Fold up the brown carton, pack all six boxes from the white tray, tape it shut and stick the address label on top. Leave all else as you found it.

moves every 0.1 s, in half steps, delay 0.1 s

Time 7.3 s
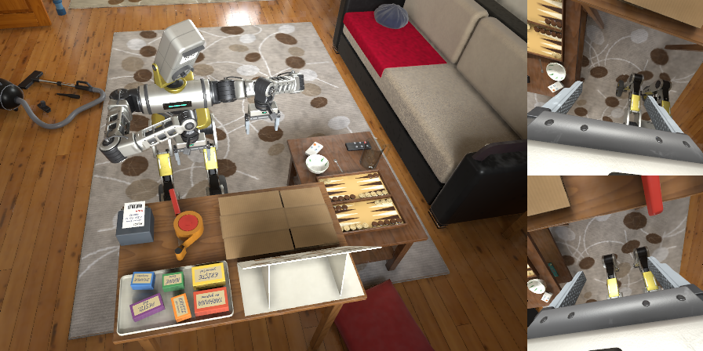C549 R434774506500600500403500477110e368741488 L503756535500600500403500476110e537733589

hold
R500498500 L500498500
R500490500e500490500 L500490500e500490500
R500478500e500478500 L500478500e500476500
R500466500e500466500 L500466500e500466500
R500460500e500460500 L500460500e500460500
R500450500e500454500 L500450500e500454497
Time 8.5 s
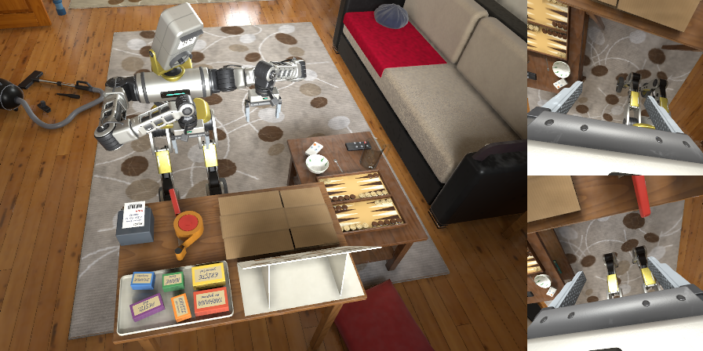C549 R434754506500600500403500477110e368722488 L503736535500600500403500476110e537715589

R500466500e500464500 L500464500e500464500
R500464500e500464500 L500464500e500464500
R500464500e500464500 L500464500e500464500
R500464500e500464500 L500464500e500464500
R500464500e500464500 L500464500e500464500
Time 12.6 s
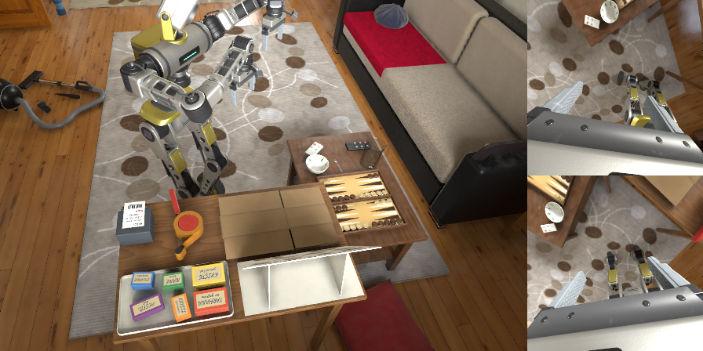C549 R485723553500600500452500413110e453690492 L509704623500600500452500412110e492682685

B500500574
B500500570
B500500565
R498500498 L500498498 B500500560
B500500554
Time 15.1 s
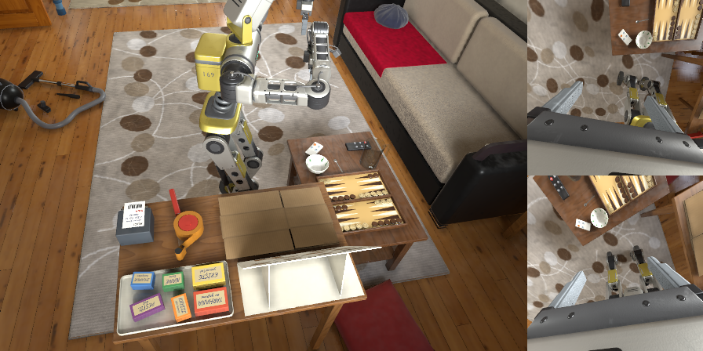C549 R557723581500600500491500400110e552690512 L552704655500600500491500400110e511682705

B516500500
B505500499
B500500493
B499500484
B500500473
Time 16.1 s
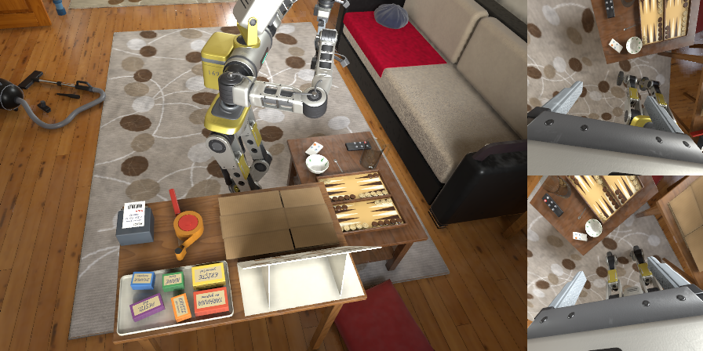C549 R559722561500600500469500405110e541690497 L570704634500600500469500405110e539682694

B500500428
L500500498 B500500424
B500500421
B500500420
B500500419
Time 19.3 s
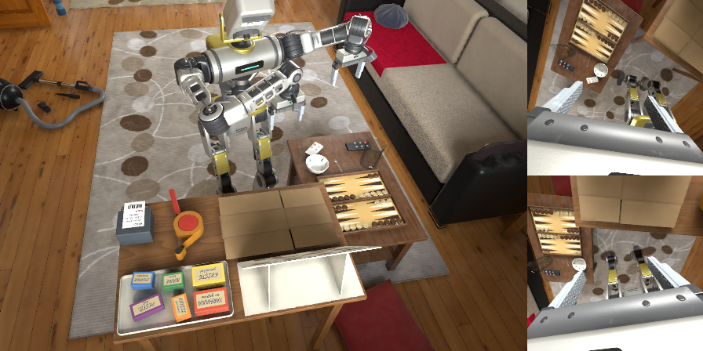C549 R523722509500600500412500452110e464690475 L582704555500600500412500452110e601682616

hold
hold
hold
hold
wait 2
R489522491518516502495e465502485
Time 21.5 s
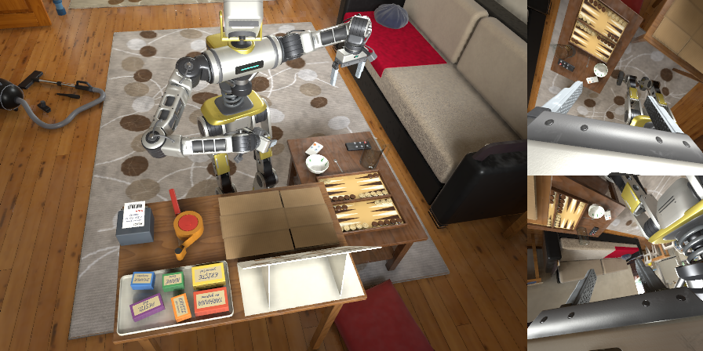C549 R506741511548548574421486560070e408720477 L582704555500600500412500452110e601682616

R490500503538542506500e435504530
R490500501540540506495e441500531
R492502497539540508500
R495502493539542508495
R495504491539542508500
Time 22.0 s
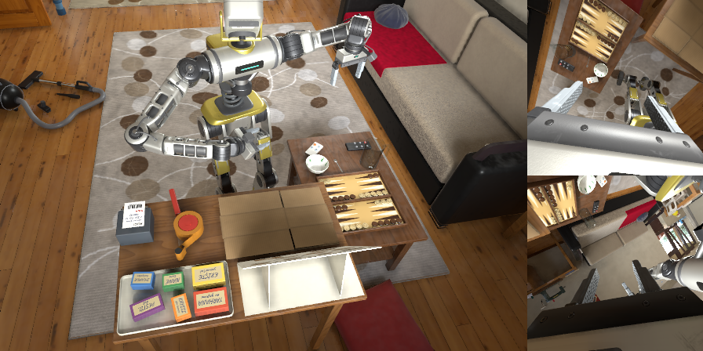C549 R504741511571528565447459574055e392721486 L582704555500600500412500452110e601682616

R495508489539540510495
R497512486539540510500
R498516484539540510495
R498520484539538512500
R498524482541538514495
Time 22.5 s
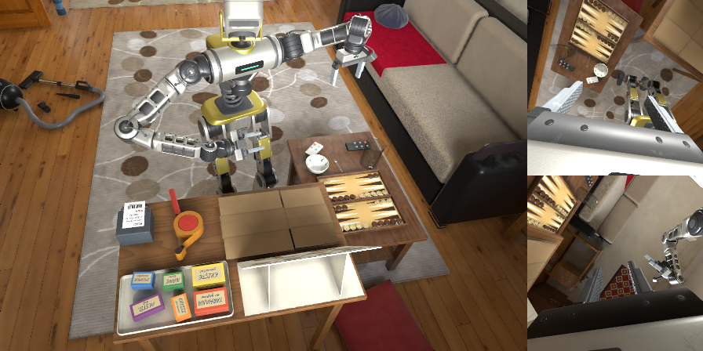C549 R502744507590515542481429567045e383721493 L582704555500600500412500452110e601682616

R498530482541540514500
R496536480539540514494 L497504494500502500500
R494542479535540515500 L478530460494508499500
R494548479533542517497 L459556422490516499500
R492554479533544517500 L449568405488518499500
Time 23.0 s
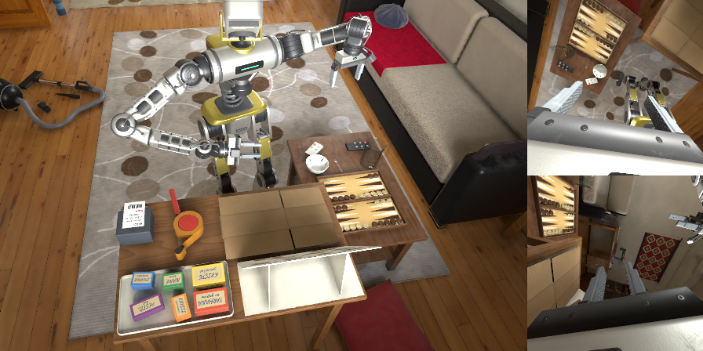C549 R501755501598519508515408535031e378724501 L577710546500600496409499458110e602680611

R488558479533546517500 L447570403488516499500
R482558480531546517500 L445570402490514499500
R480558482529546517500 L445570402490514499500e497482403
R475558484528548519500 L445568402492512497500e492488397
R473558485526548519500 L444568406492508497500e486498394
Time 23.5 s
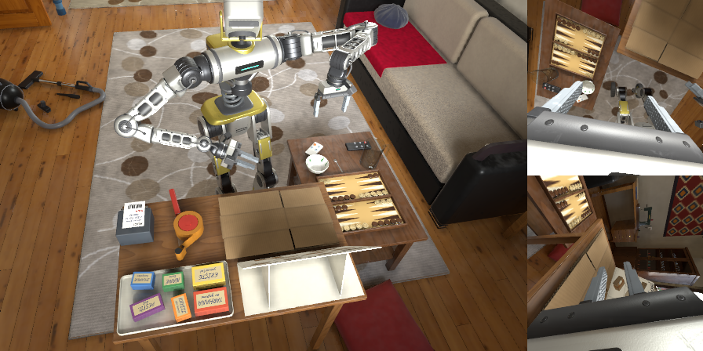C549 R497770496591535478536407500031e377735514 L564727523501599489405497469110e602676587

R469556487525548516500 L445570404494506499500
R467552487525550516500 L445570404496506500500
R465546489521552516500 L445570404496506500500
R463542491519552516500 L447570405496504500500
R461536488517554516500 L447570405496504500500
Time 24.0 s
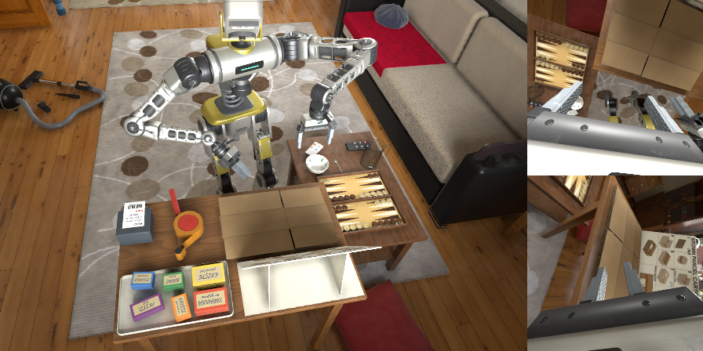C549 R487785493564557448539418458031e381746529 L548748495501599486403497475110e593682558

R461528486515554515500 L447570405496504498500e438534408
R463520485511554513500 L447568405496504498500e430536413
R467512483509556513500 L447566405496506498500e425540423
R472506481507554513500 L448564409494508499500
R478500480505546511500 L453556417492508499500
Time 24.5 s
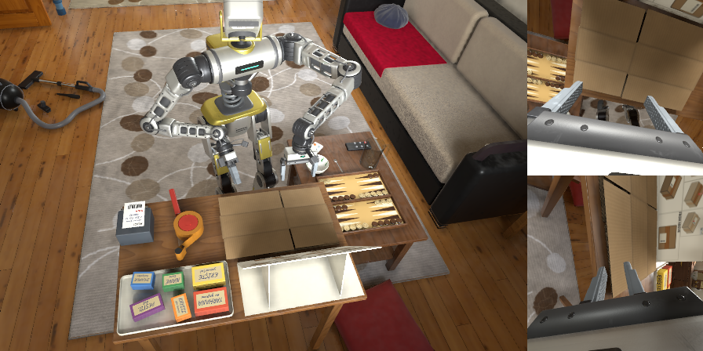C549 R478789489525569432520428434031e395759545 L534766470501599484402498480110e574693535

R485498487503532506500 L469536443494506499500
R493500493502516502500e520508498 L485518470
R498500498500506502500e503500490
L498502498
hold
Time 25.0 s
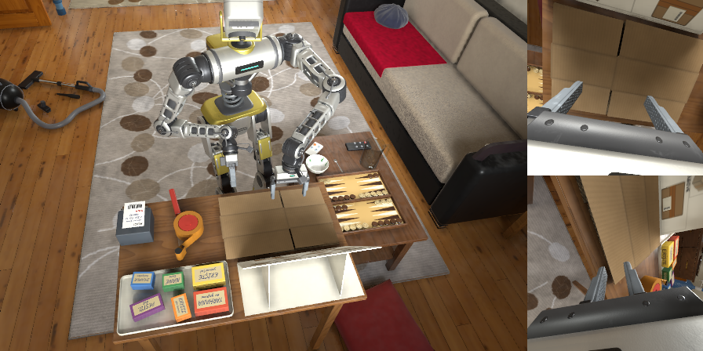C549 R476789487512571430512429430031e401762546 L529771462501598481401498483110e567697531

R500500500
R500502498 L502506498
R503516494500498500500 L507542493
R505530490 L509582487500498498500
R507536489500496498500 L512600483
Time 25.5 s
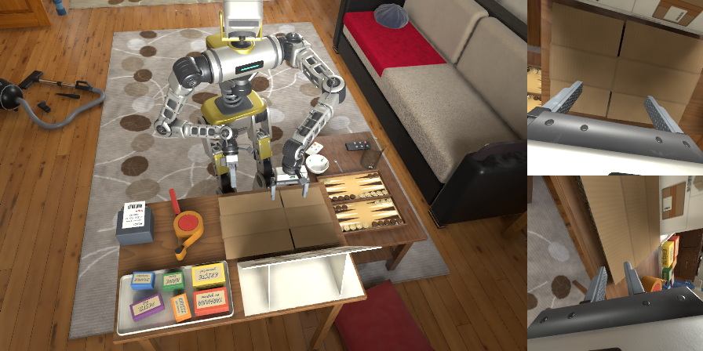C549 R476792486512571431513430430031e401762545 L530777461501598481402498483110e564703530

R509534489 L512596483498498500500e466558495
R505522492500498500500 L509582487e466548495
R502508498 L505564492498498500500
L502546496
L500532498
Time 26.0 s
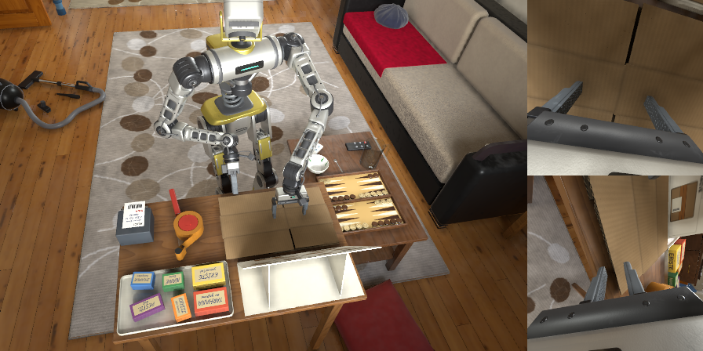C549 R477797484514571431514429430031e401762544 L532799458502598481402498481110e557716529

L502522500
hold
L502522500
hold
hold
hold
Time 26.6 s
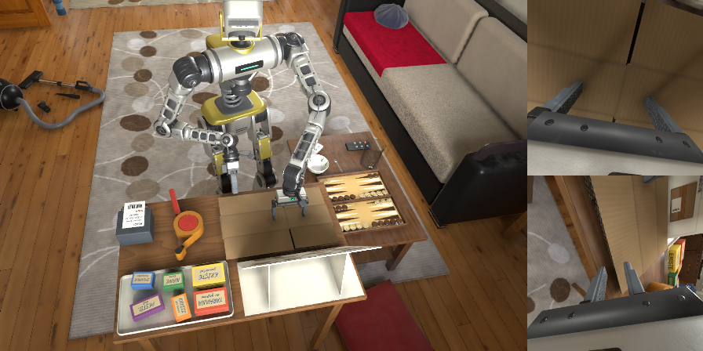C549 R477797484514571431514429431031e401762544 L532800458502598480402498481110e556716529

R502500496
R503502494
R502502496
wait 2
R504506480
R507508467
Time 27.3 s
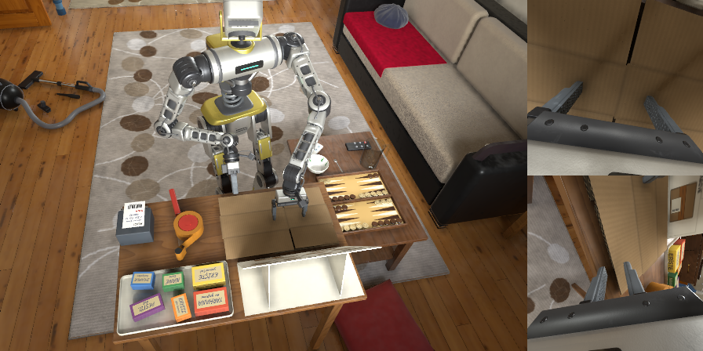C549 R478797484514571431514429431031e402762543 L532800458502598480402498481110e556716529

R507506469
R504502478
R503500488
R503494492
R503488492
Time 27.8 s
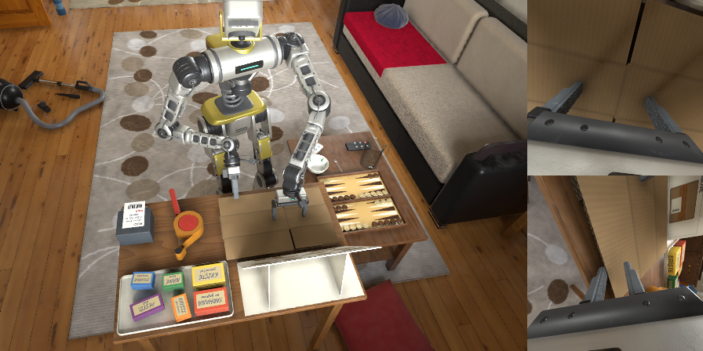C549 R479798479513571431514430430032e403763540 L532800458502598480402498480110e556716529

R503480490
R503468486
R504456480
R507450472
R507450467
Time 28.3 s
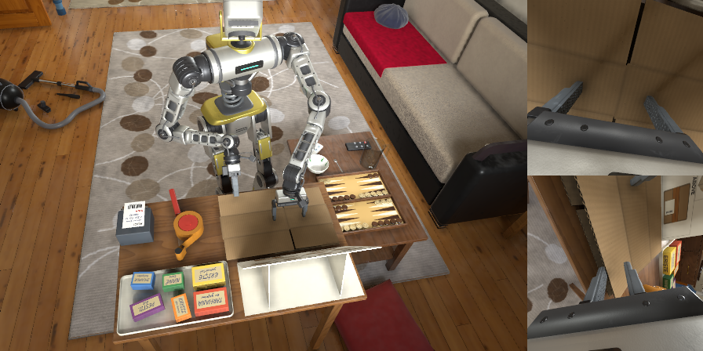C549 R479791477513572432514430430032e405763538 L532799457502598480402498480110e556716529

R510454461
R510464457
R508484455
R508506457
R508520459
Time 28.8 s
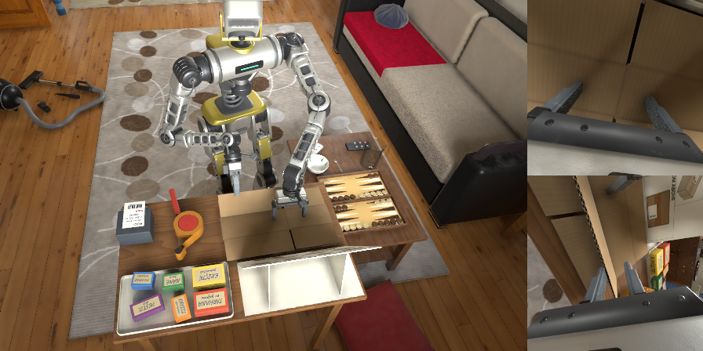C549 R481783468514572432514430430032e409764531 L532799457502598480402498480110e556716529

R505526464500500500468
R501528484512500503500
R498528500528500507500
R501510492534502505500
R503502486536502505500
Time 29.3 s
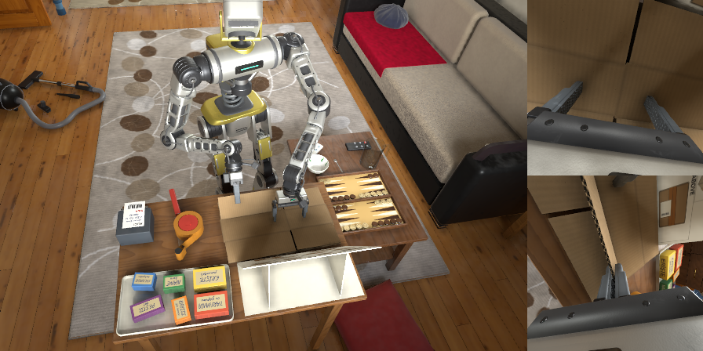C549 R481789465511581442517441421003e414764526 L533799457502598479402498479110e556716529

R503502486538502506500
R503502486540504506500
R503504488542504506500
R503506490540504506500
R500508496528504503500
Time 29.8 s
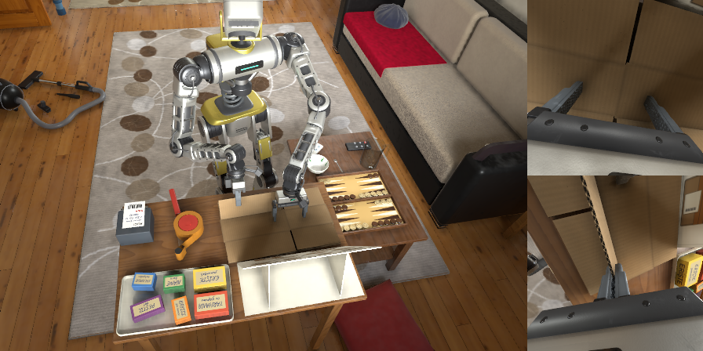C549 R482786461504596473520473406003e425762513 L533799457502598479402498479110e556716529

hold
hold
L502502524496504498460
L504482541486502495460
L505468551478502494460
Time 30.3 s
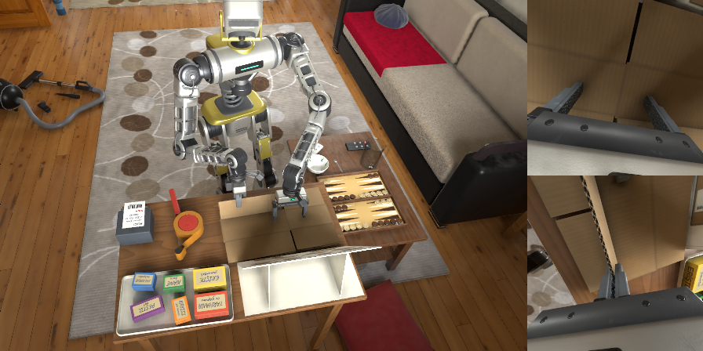C549 R482787461505597478519477405003e426762512 L533798461505596474402499480070e563713531

L503466557467500493460
L495478572461502492460e563464534
L497482580457502492480e558488542
L497480580453502492500e552522549
L485482573451500491491e532548543
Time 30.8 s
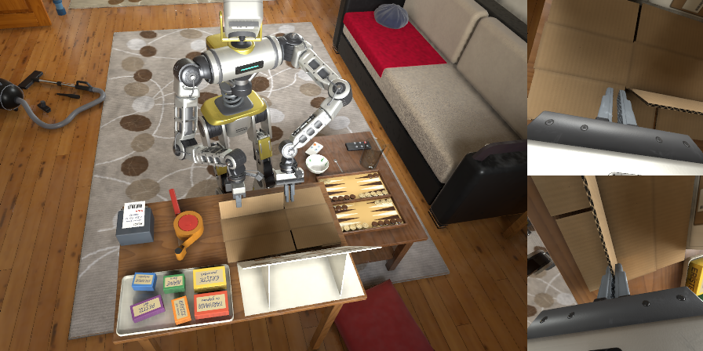C549 R482787461505597478519478404003e426762513 L533792477511583445402500481009e580708541

L459492552451500489500e494568518
L437506526457500492500e460578496
L438524496471500493500e443570485
L456538476482498496500e445554485
L481544470e461536490
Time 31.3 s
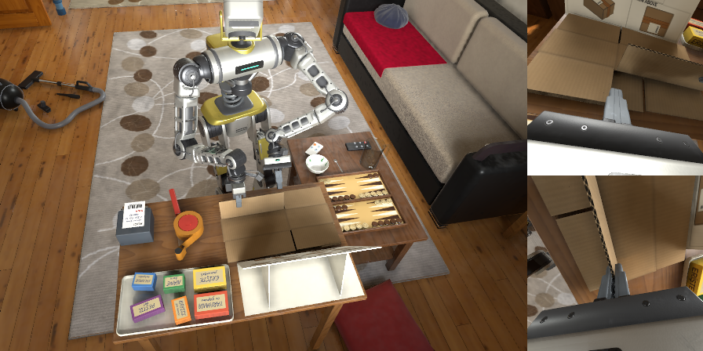C549 R482787461505598478519478404003e426762513 L521793485516557419402500481000e571725541

L498542476e480524498
L503532486e491522507
R498496502 L500520496e497518510
R500474504 L502516502e499512508
R508446505
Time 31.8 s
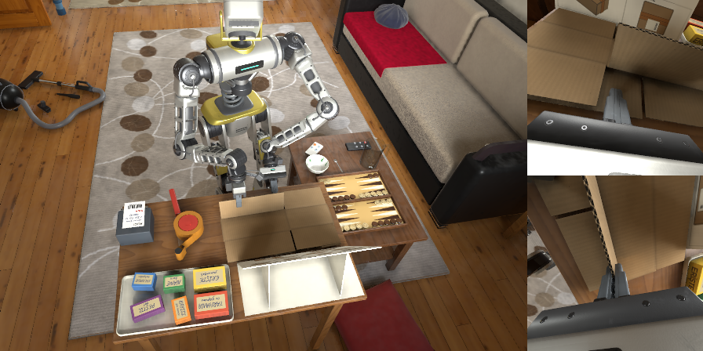C549 R482786462503598478518478404003e428762512 L520800480516554418402500480000e568730542

R522420504502498496500e487456420
R535406507e464412370
R545404510505498494500e478390367
R557410513e512392395
R571418517e540402419
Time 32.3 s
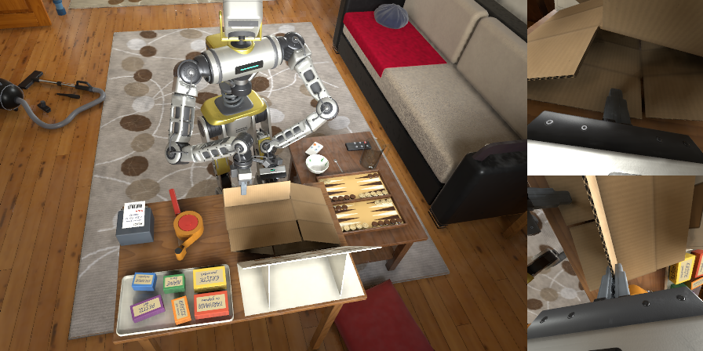C549 R490764463502598478519478404003e426740484 L519800480516554417402500481000e568730542

R583428518e562416441
R592440521e578430463
R600454521e584438478
R608468524e584436486
R612484524e583434494
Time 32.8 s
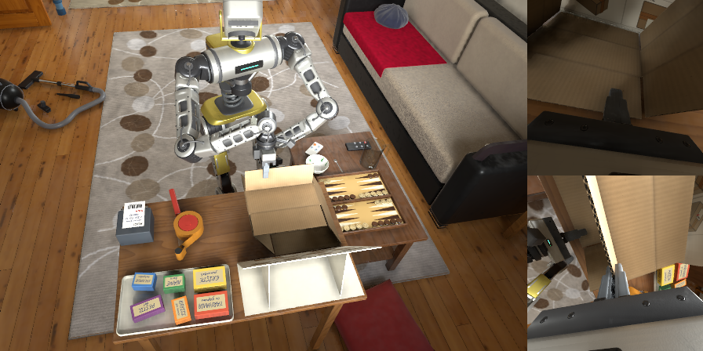C549 R512746468502597477518477404003e448719474 L519800480516554417402500480000e568730542

R612502525e580436503
R610516522e579450515
R606532522e580478530
R599542519e577500539
R587552518e566510542
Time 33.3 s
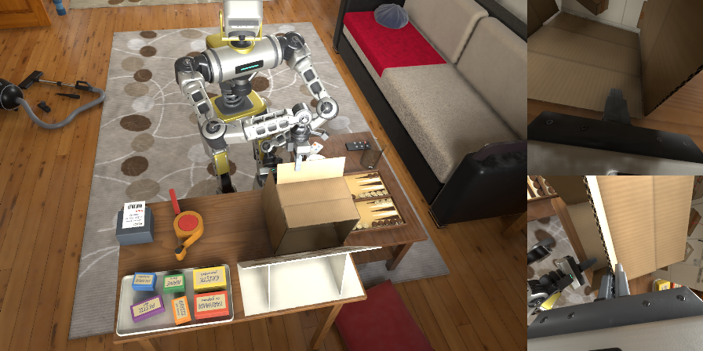C549 R540745473502597477519477405003e471707480 L520800481516554417402500480000e568730542

R573556515
R557556511506498497500
R539548508
R518532504
R492510499
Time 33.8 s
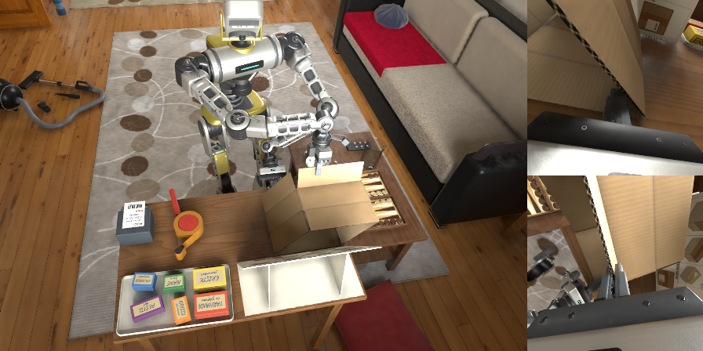C549 R557755477502597477519477405003e483707489 L520800481516554417402500481000e568730542

R461486492
R431468486 L499502512
R412466480 L495472536e521496512
R406472477 L497444556502500498514
R413478482e414494454 L508436567498500498507
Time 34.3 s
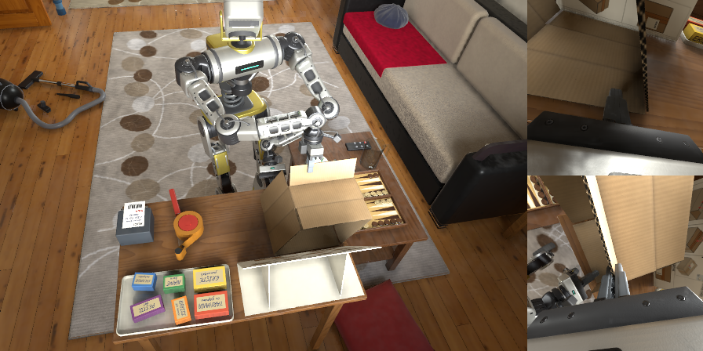C549 R542747473504597478519477405003e467708478 L519796486516555418402500481000e572729545

R429488487e425480463 L530448563492500497508
R443500491e440488474 L564464544486500497500e563488558
R458506494e455496484 L588474526482500496510e575492583
R480510498e473500491 L599478519480500496500e573496603
L599478517480500496511e566492611
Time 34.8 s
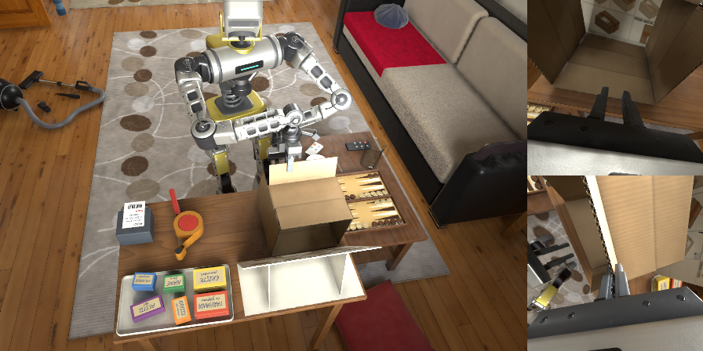C549 R526743470503597477520477405003e455703472 L536784499517544412402500481024e588726562

L601480517480500496500
L599480517480500496510
L597480515480500496500e534472588
L590484502482500496505e521484578
L573498473488500497500
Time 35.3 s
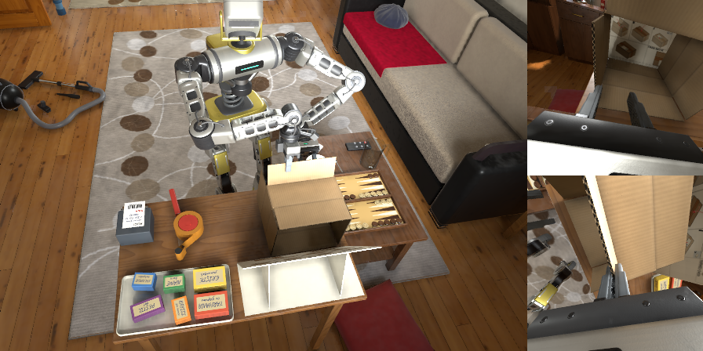C549 R526743470503597477520477405003e455703472 L562779502518528406402500481050e599720587

L554508443492500499500
L533514425
L518516433498498500460e488510453
L505508464500498500460
L501502490502500500460
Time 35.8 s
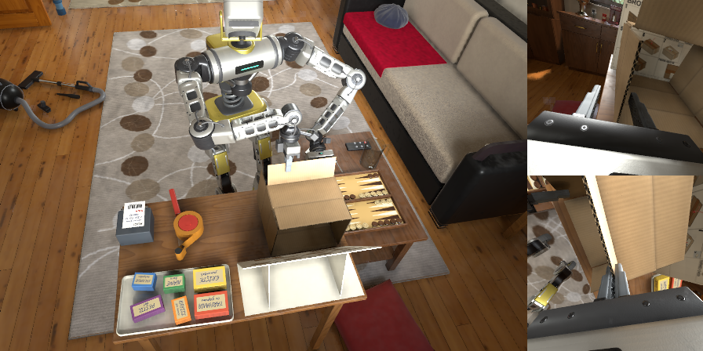C549 R526743470503597477520477405003e455703472 L570782488519523405402500481027e598722580

L502500500500500500488
R500512502
hold
hold
hold
R501478488e490478495 L502460500516496501500
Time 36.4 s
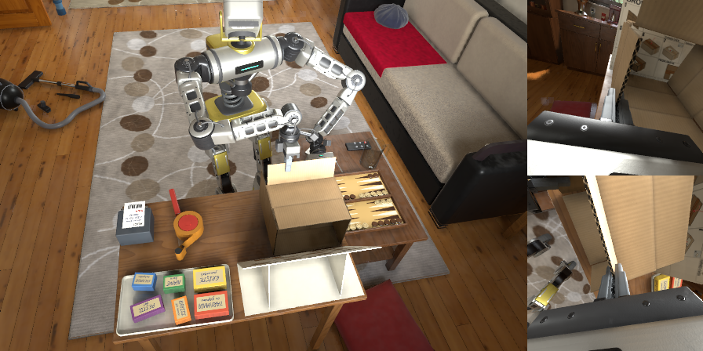C549 R526742470503597477519477405003e455703472 L570781488518525405402500481003e598721580

R498442474506500497500e493452493 L500420500532496503500
R491422467 L486400497538500506500
R485424466 L478404494535500507500
R479430462e480436496 L473408487533500509500e505402472
R473434461502500502500e476430498 L469412485533502507500
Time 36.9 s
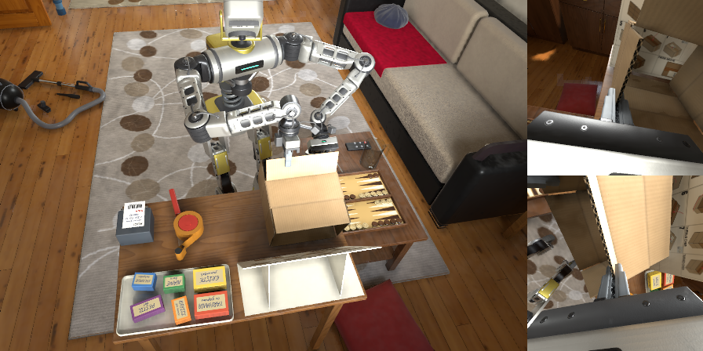C549 R522724460504598480519479404003e451690470 L565755486516558420402501481002e603697578

R467440461e474442500 L463414485533502507500
R465448463e474462500 L461420484535500507500
R461454466e466466501 L457426486535500507500
R456460472502500502500e464462503 L455430490533500507500
R454464478e460470502 L452434494533500507500
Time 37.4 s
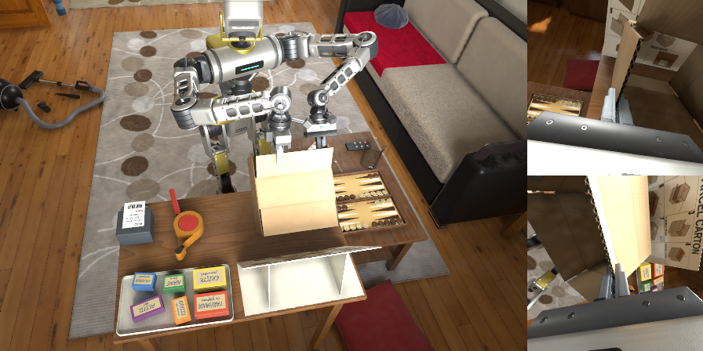C549 R513711452504598481518481404003e442678470 L555736482512581442402501482002e594670566

R454472482e462482500 L452438496535500507500
R453480486500502502500e462486500 L450446497535498509500
R453486490e455480504 L452452498535498509500
R453490492 L454458498535500507500
R457496492500500502500 L456462496535500507500
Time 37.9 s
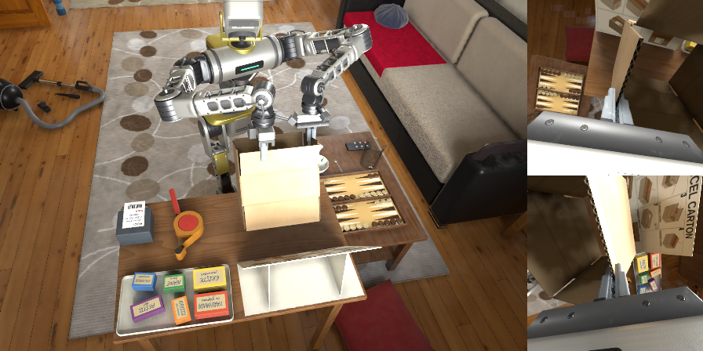C549 R501706449504598482518481403003e431674471 L542722481506596473402501482002e582661554

R461506492 L460470494535500507500
R465516493 L465480493535500507500
R469528493500502502500 L471494489535500507500
R475540492 L477506484536500505500
R485550489 L486516479538500506500
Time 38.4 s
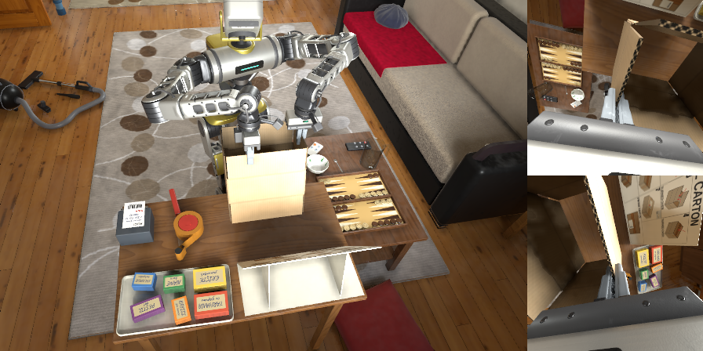C549 R492712447504598483517482403003e422678470 L534718479499600507401500483002e568664539

R491550487500500502500 L492518479536498505500
R497534492 L497512488522498504500
L500504496
hold
hold
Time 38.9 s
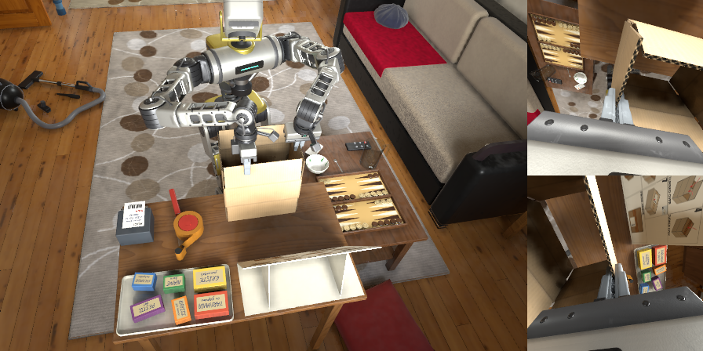C549 R491719445504598483518483403003e420681470 L532720476496597524402500483002e559670531

hold
hold
R498500502
hold
hold
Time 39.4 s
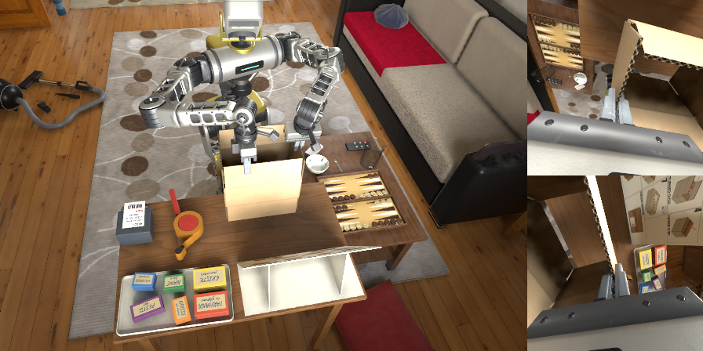C549 R490719445504598483518483403003e420681470 L532720476496597524401500483002e559670531

hold
B502500496
B507500485
B515500470
R496502496500502502500 L498500496 B523499454
B529498442
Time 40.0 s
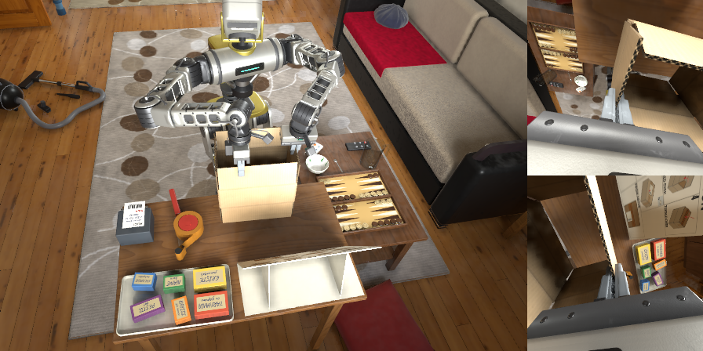C549 R482718440502598483509483402003e413681470 L526720466498597524400500491002e557670519

R496502498 L498500498500500500500 B533498434
L498500500 B535498431
B534498431
B532498435
B527498443
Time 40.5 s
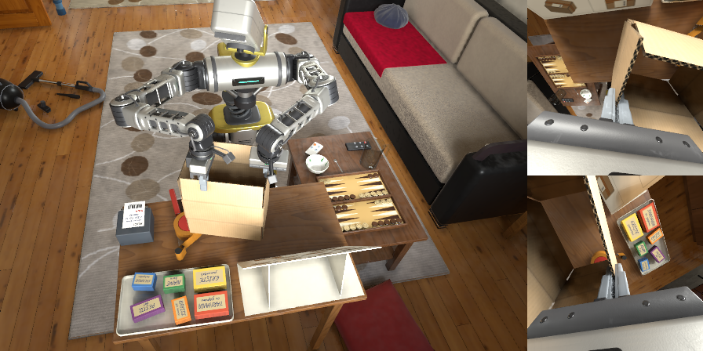C549 R450719424498599483482483403003e394681472 L500720438505597523402500519002e545670483

B522499455
B514500470
R503498501 L503498503 B507500486
R504498501 L505498502 B501500503
B500500520
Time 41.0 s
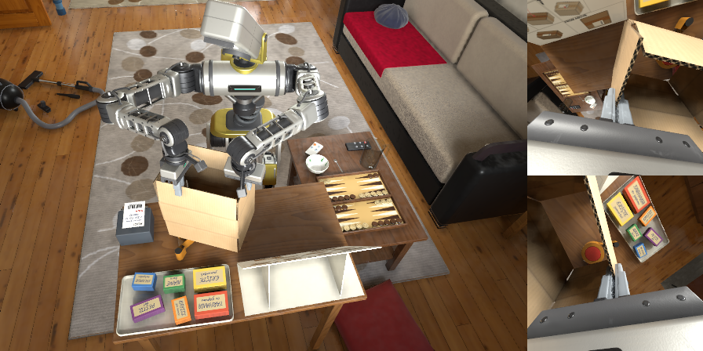C549 R441719422496599483475483405003e388681473 L492720432506597523403500525002e539670471

B502500535
B503500548
R501502498 L502500499 B504500559
B504500567
R502500502498500502500 L502498502 B505500571
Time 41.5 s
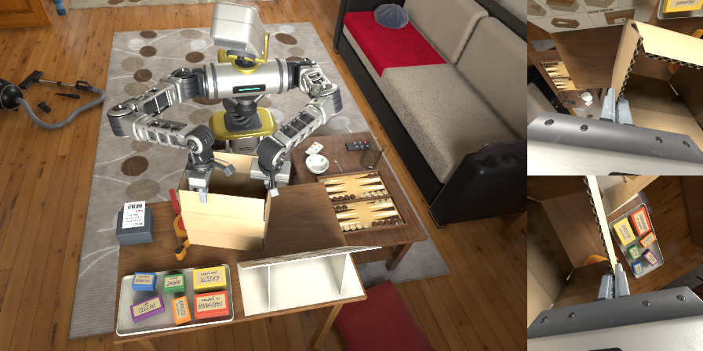C549 R471719414500599483496483402003e404681455 L518720435501597524400500504002e554670482

R502500500 B505500571
B504500567
B503501560
L498498502 B503501550
R498500500 B502500537
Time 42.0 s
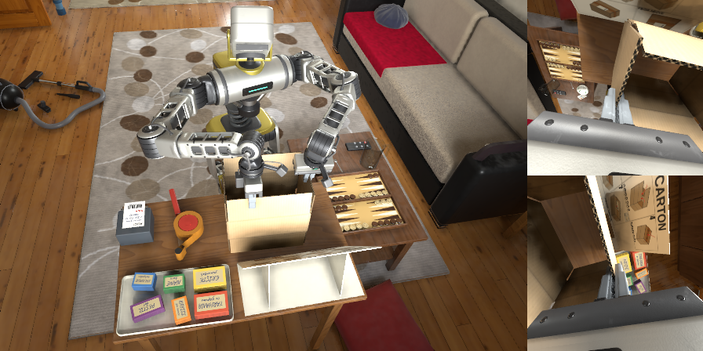C549 R503718413504598483519483403003e430681437 L544720444496597523402500481002e569670498

B501500521
R494500499 L496498500
R494500499 L496498499
hold
hold
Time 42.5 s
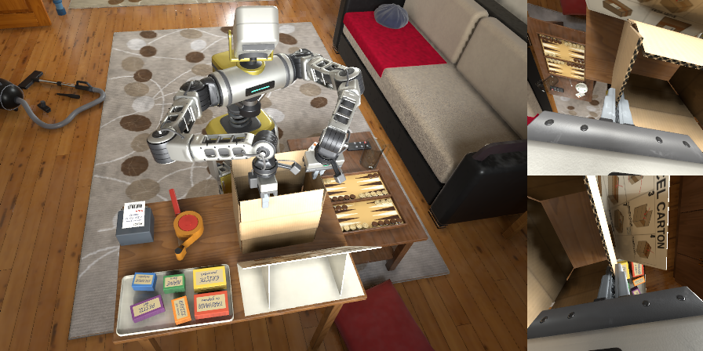C549 R505719413504598483521483404003e433681435 L546720445495597523402500480002e570670501

hold
R495522522500504500500 L500522518500504500500
R490544545502508500500 L500546534502510502500
R489552553502510502500 L499558542502512502500
R489550553502510502500 L499558542504510502500
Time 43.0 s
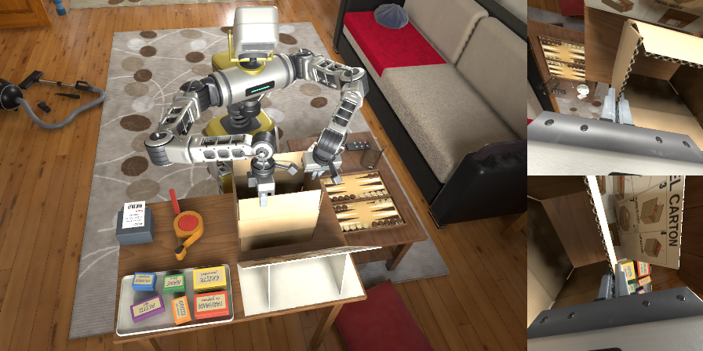C549 R503728422502599484516484403003e431684435 L546730452496597523401500486002e577672504

R489552553502510502500 L497556536504510502500
R490550547500510500500 L498550528504508502500e517516506
R494544531500506500500 L500542518e508512501
R498536514 L501534510502502500500
R499526504 L500522502
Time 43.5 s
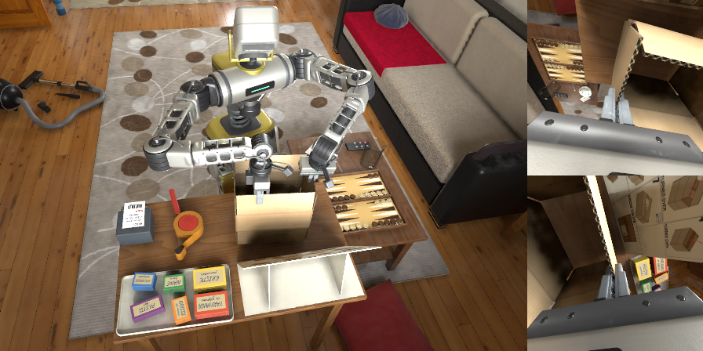C549 R501740430501599484510484402003e429690435 L546742457497597525400499491002e582676506

R500514498500500500540 L500512500500500500540
R499504492500500500540 L498504500500500500540
R500500488500500500538 L500500500500500500540
R501500490 L500500500500500500519
hold
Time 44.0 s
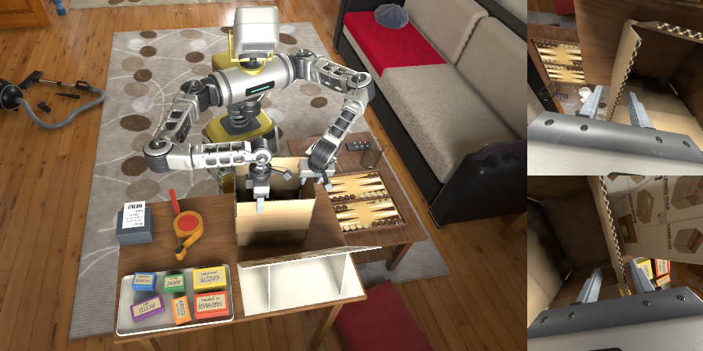C549 R501741428501599484509484402050e429691435 L545743457497597525400499491055e582677506

hold
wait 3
R499458506
R494422513502500498489e498464504
R475424521507498489500e458468513
R448450528513498477468 L498498502500500500519
